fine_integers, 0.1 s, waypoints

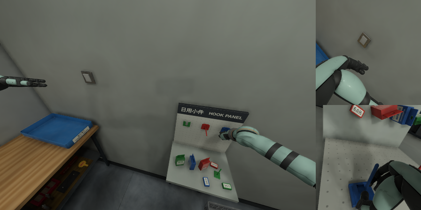R 625 -269 240, 90 -29 -31, -4 68 -73, 6, tips 15 26 90, 15 53 92, 6 36 59. L 280 466 624, 67 -70 -26, -63 -72 30, 81, tips 13 10 103, 18 -89 104, 3 -89 105. Base. Camera 83 24 750, 80 21 -57, 26 -97 0
62507,-26899,23982,-5582,18924,-8030,577,1489,2607,9009,1477,5258,9175,573,3630,5934,27967,46568,62423,20184,-4988,13536,8060,1268,1026,10333,1783,-8897,10428,344,-8946,10526,0,0,0

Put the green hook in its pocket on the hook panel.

58934,-26331,24575,-5598,19026,-7959,905,1493,2426,9014,1485,5505,9175,524,3633,6120,27930,46609,62435,20194,-5009,13584,8060,1267,1025,10333,1783,-8896,10429,344,-8945,10527,5,-5,-2
